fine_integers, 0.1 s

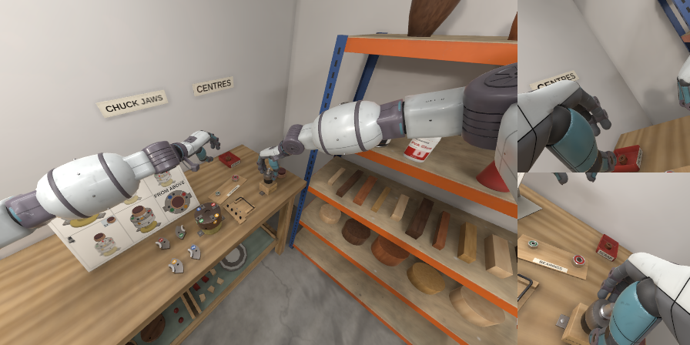R 779 -28 110, 0 -1 -100, 76 65 -1, 50, tips 22 22 153, 34 93 154, 10 94 155. L 779 222 222, 54 -18 -82, -78 25 -57, 36, tips 21 -30 153, 34 -87 154, 8 -87 154. Base. Head 2 40. Camera 153 3 643, 76 2 -65, 3 -100 0
77881,-2756,10951,13194,28464,-153,5042,2155,2240,15327,3382,9276,15442,954,9367,15492,77876,22217,22221,-15959,21813,-6921,3628,2116,-3005,15302,3422,-8655,15437,850,-8689,15430,0,0,0,269,7049

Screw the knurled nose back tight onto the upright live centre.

77982,-2737,10951,10286,29671,-24,4992,2138,2299,15320,3376,9216,15437,952,9371,15487,77897,22165,22142,-15962,21820,-6910,3624,2124,-2927,15363,3417,-8588,15438,852,-8685,15434,5,7,1,271,7047
